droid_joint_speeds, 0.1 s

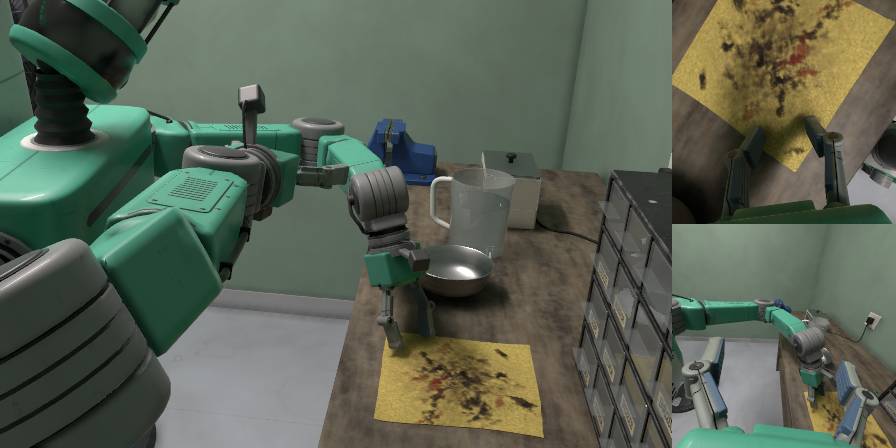R joints 128 51 78 144 37 13 89, 319 -13 313, 25 95 -16, 96 -27 -11, 116. L joints 83 34 97 112 75 72 25, 496 70 20, 25 -33 -91, -81 -59 0, 50. Torso joints 220. Base. Camera 368 -843 579, 1 92 -39, 100 0 3

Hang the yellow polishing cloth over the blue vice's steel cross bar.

[0.00, 0.00, 0.00, 0.00, 0.00, 0.00, 0.00, 0.00, -0.03, 0.00, -0.03, 0.00, -0.04, -0.03, 0.01, 0.57, 0.000, 0.000, 0.000, 0.00]
